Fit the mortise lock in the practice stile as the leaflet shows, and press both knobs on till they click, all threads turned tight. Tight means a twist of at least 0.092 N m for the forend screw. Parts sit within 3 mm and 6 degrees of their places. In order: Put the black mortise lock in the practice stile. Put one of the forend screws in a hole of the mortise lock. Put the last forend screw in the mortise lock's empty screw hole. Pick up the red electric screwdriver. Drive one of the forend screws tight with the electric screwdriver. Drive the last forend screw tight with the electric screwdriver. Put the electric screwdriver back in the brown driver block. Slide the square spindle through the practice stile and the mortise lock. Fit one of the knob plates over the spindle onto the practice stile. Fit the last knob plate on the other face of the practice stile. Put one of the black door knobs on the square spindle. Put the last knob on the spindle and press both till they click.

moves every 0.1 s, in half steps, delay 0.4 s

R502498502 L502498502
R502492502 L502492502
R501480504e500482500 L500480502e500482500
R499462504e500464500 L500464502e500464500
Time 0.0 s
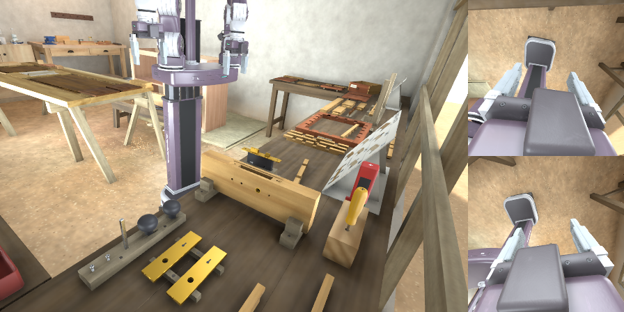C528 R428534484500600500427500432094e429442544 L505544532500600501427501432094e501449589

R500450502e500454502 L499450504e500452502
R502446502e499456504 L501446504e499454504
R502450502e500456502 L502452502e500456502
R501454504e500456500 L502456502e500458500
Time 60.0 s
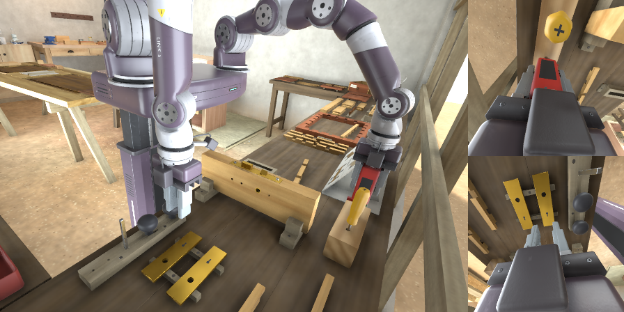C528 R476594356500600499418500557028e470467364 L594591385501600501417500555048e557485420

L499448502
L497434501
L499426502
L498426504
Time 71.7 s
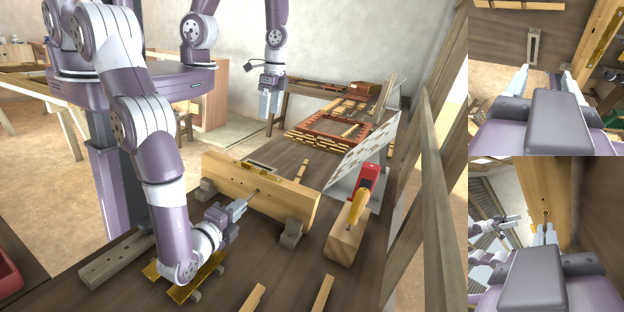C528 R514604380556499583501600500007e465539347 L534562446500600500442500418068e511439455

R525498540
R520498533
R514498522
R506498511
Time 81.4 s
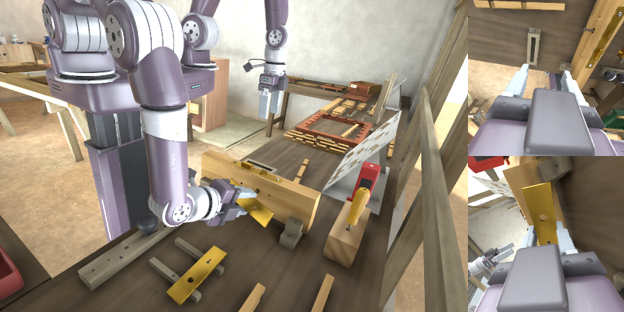C528 R517598376567538564467592481041e468507347 L534562446500600500442500418068e511439456

R492482523520486476500
R492484516516490483500
R496488509511494490500
hold
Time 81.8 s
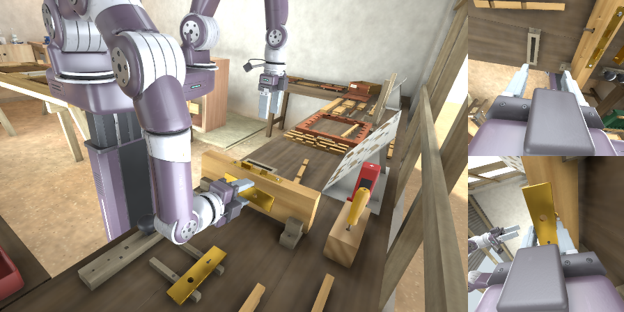C528 R516594382562515577489599489041e469516347 L534562446500600500442500418068e511439456

R499498502
hold
hold
hold
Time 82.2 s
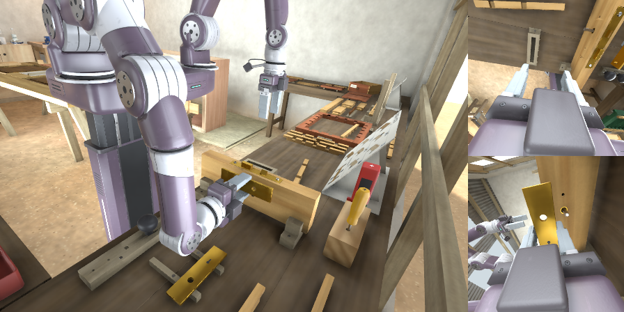C528 R515591385557500582500600500041e469524348 L534562446500600500442500418068e511439456

R495516511
R494536522501502498500e500518504 Le511498496
R493550530e494554523 Le510498498
R495552531503502499500
R499538530
R507520528
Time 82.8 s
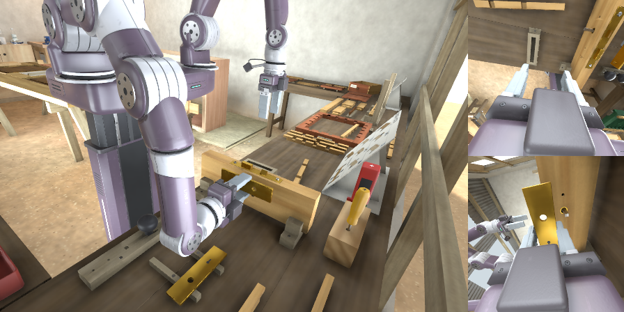C528 R515593386557501582500600500041e469525348 L534562446500600500442500418068e511439456

R512506527
R514500526
R515498525
R514498522
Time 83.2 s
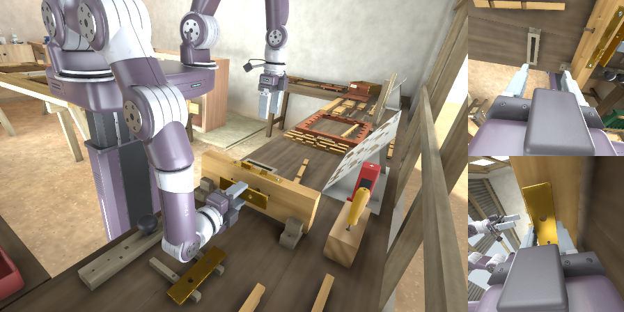C528 R514603392558499581501600501041e469536353 L534562446500600500442500418068e512439455

R511498518
R509498515
R505498509
R500498504500500500517
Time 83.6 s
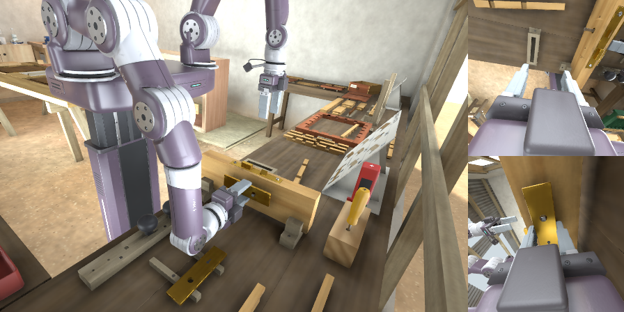C528 R518604397558499581501600501041e471537357 L534562446500600500442500418068e512439455

hold
hold
hold
hold
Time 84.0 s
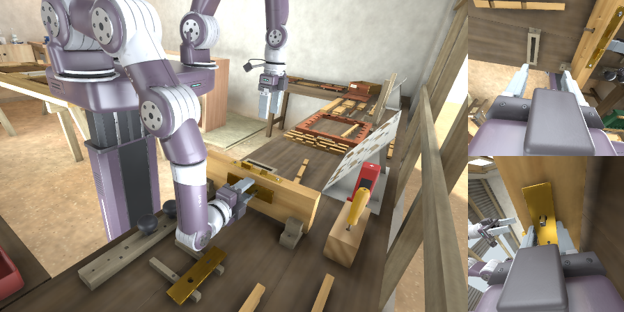C528 R519604400558499581500600501041e473537360 L534562446500600500442500418068e512439455

hold
hold
hold
R499498502
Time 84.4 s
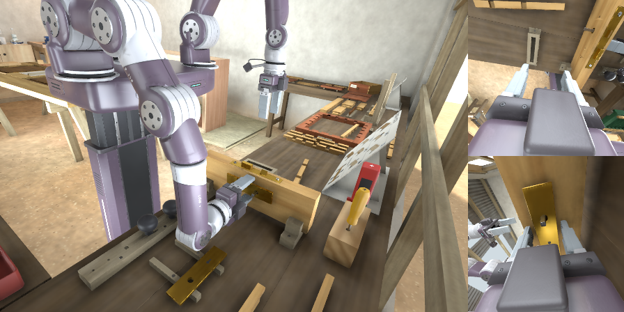C528 R519604400558499581500600501058e473537360 L534562446500600500442500418068e512439455

R487498485
R475498464499502502514
R474498442494508508500
R481496432487514518500
R487494432482518525500
R489492442483522527500 L499498497500500500494
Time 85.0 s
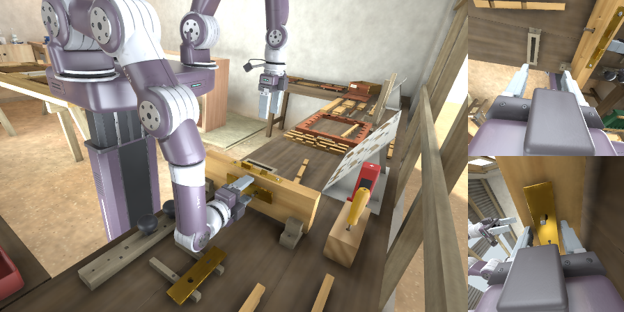C528 R518604398558500581500600500058e472537359 L534562446500600500442500418068e512439455

R490492451484524530500 L500502480499506497500
R487492457488524532500 L503506455497514492500
R481492460490524531500 L503512427496524485500
R477492463490524531500 L502516404493530481500
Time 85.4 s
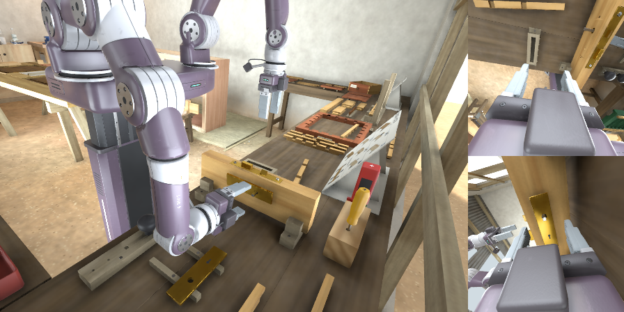C528 R515603384566515574486599492072e468528349 L534562446500600500442500418068e512439455

R474494466490526531500 L498518389491532482500
R471494471491526529500 L496520386488532483500
R467496476494526528500e483448508 L493524387488532483500e484524473
R464496477494526528500 L490526388487534485500
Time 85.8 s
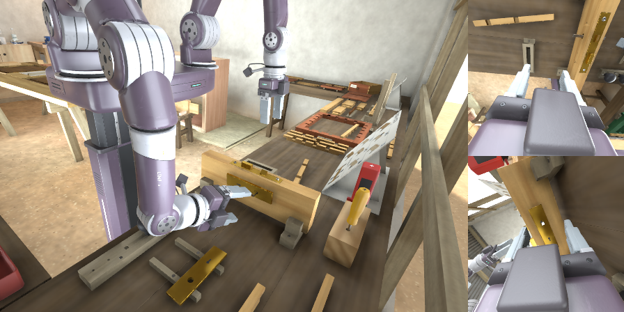C528 R512602375572536559463592488072e465514345 L535564435507600498433504426062e511441450

R462496478493528530500 L487528386486534487500
R459496479495528531500 L485528385484532488500
R456500482495528531500 L479530389483532490500
R452500484496528529500 L476532390482534492500
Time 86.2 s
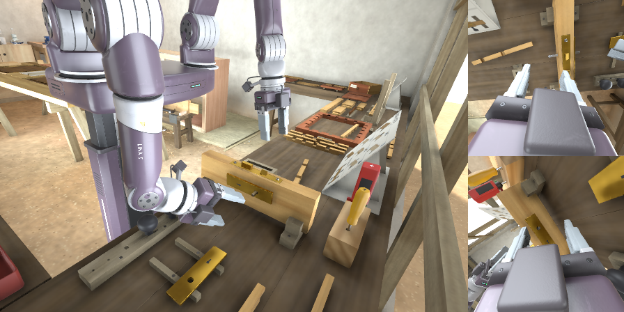C528 R505601369572555543442581493072e462501344 L535569411518598489418508443062e506448439

R450500488494526528500 L471532392481534493500
R448500489496526529500 L468534393481534493500
R443502494495528531500 L464536397480536495500
R443502495495528531500 L459538404481536498500
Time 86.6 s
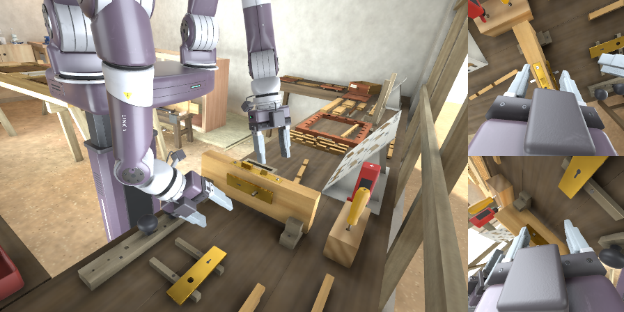C528 R497601364565571526426567503072e460491347 L532576387521594474408511462062e501459431

R441502499496526531500 L454540413480536500500
R440504501496526531500 L451540420481538502500
R438504506496526531500 L448540432480538504500
R436504510498526532500 L447542443481536507500
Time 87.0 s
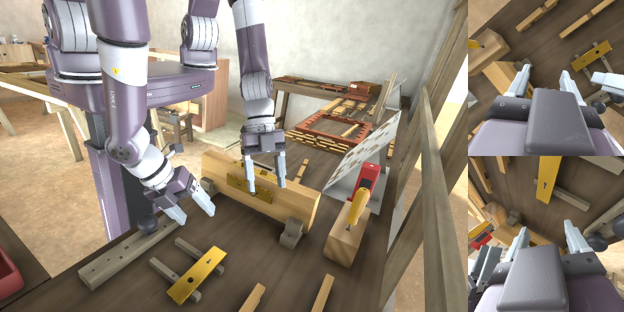C528 R485601362553584511415550517072e458484350 L525584365516589458402511485062e499471423

R436506514498526532500 L445544457483536508500
R439506518501526531500 L444544468485538509500
R443506524503524532500 L443544480484538510500
R448508527504524530500 L445544495486536511500
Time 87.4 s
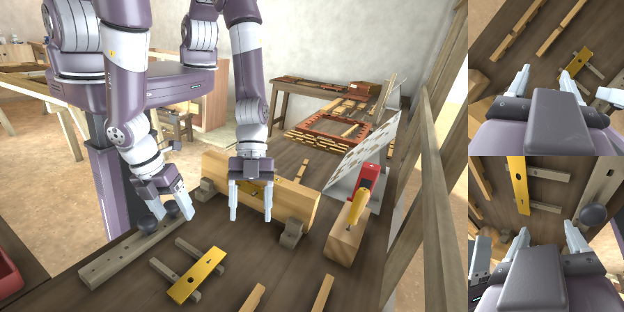C528 R472602362534594502411531533072e458479355 L515593349502584445401508510062e499483413

R458508525502520525500 L449544510488536512500
R469504519502514519500 L453542520490534513500
R484500510 L463534523493528510500
R496500505 L473524521494520508500
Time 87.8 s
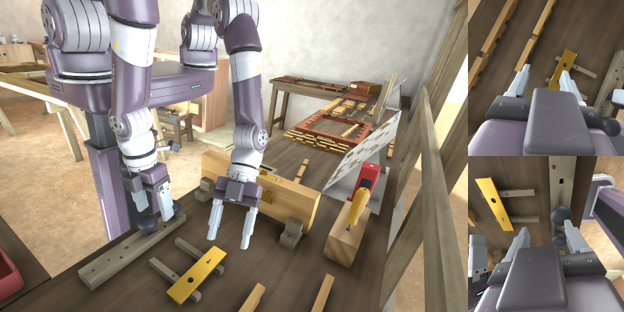C528 R459604365512599499414511550072e459477359 L503603342481577439406504535062e501495407

R498500504499500502500 L486510511496512505500
L494504508
hold
hold
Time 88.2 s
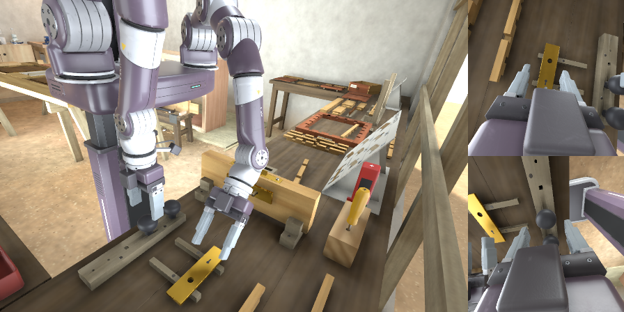C528 R454605368501600500418501557072e462478362 L494611345463572441416500554062e503506406

hold
L495514496
L490530489
L485538484501502498500
L484534482
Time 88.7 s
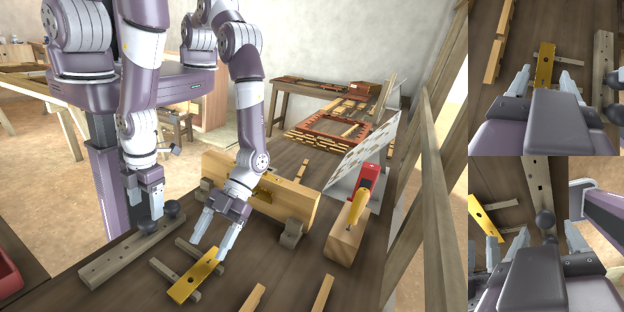C528 R454605369500600500418500557072e463478362 L493612346459570442418500557062e504509407

L486528483
L487524485
L491514491
hold
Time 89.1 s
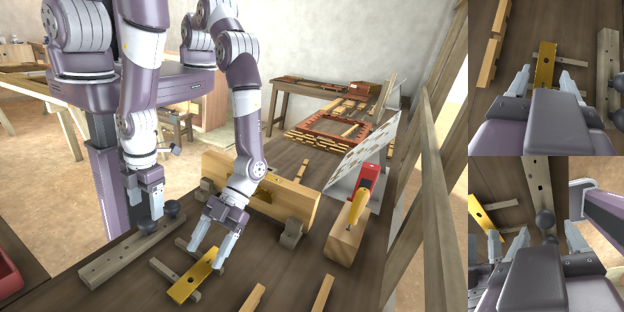C528 R454605369500600500418500557072e463478362 L491618343459571442418500558062e502515406

hold
hold
hold
L501498503500500500460
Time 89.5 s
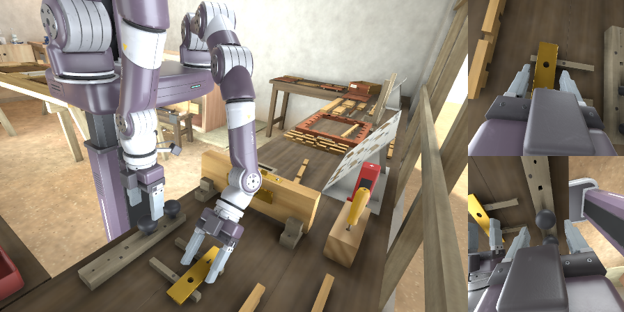C528 R454605369500600500418500557072e463478362 L489623340459571443418500558062e500521404

L499498502500500500460
L499498502500500500460
L499498502500500500490
R499506502 L499498502500500500490
R500522500 L499498502500500500490
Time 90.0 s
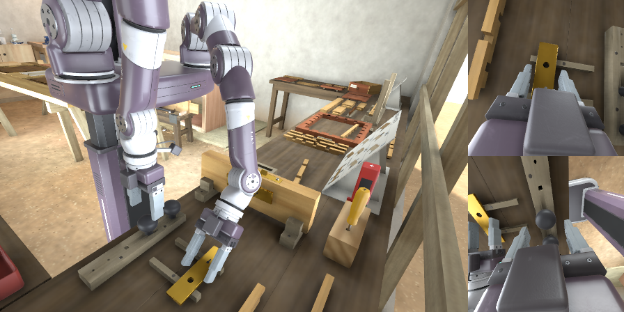C528 R454605369500600500418500557072e463478362 L489623340459571443418500558041e500521404

R502536501
R502542501
R499544502499500497500
R499546502
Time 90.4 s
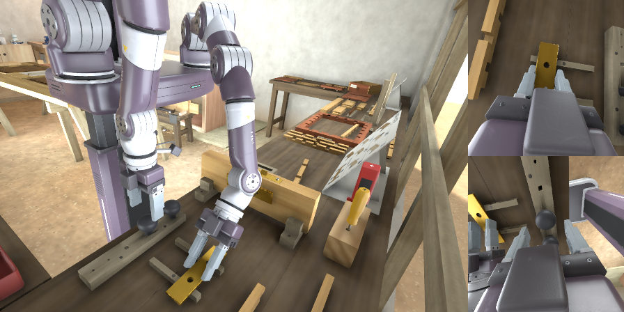C528 R454606368500600500418500557072e463479362 L489623340459571442418500558041e500521404

R499542502 L499486502
R501536503 L499464502
R499524502 L498440504501498503500
L498420510502492510500
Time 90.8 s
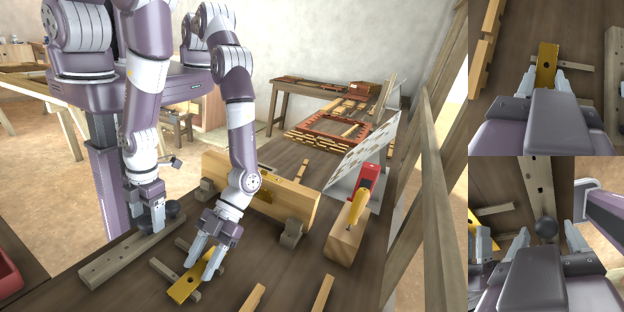C528 R454616368500600500418501557072e465488361 L489623340459571443418500558041e500521404

R499500502500500500460 L495406515503486517500
R501498503500500500460 L494402522507478523500
R501498503500500500460 L496404529507476528500
R501498503500500500490 L499408535508474530500
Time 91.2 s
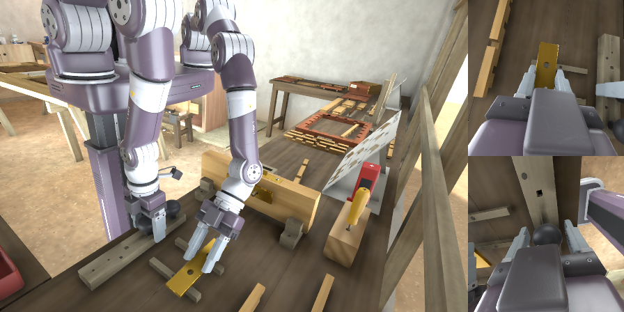C528 R454623368501600500418501557072e466497360 L489615340460571442417499556041e500514404

R499498502500500500490 L503414541505474531500
R499498502500500500490 L504420548505474531500
L506428554504474530500
L507434556504474530500
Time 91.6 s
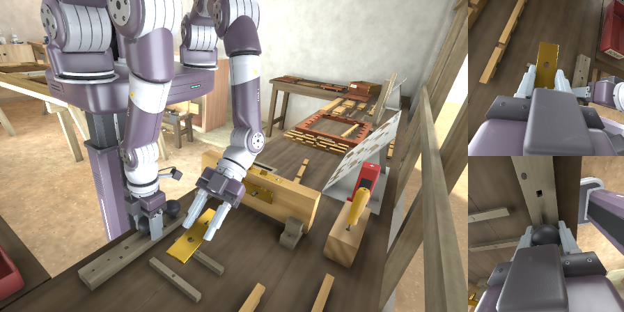C528 R454623368501600500418501557049e466497359 L488595345458567438411483542041e501495406

R499486502 L512440560501474531500
R499466502 L515444562499474530500
R509454500498496495500 L518452566499474530500
R528454493497490488500 L520458567499474530500
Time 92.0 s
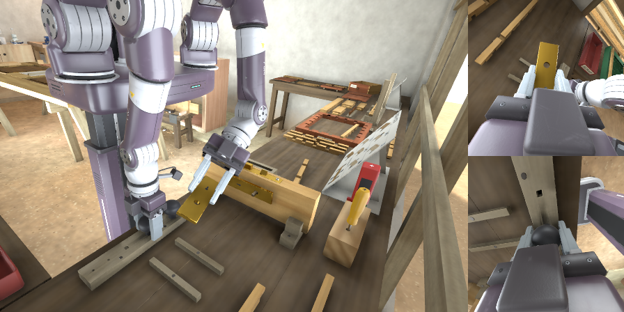C528 R454623368501600500418500557049e466497359 L489579355457560432410463523041e503481413

R546462486498486481500 L524464568497472530500
R562474480498482475500 L528470568496472531500
R568482481499480469500 L531476567495472531500e540504552
R572484483500478467500 L532482568495474531500e543512555
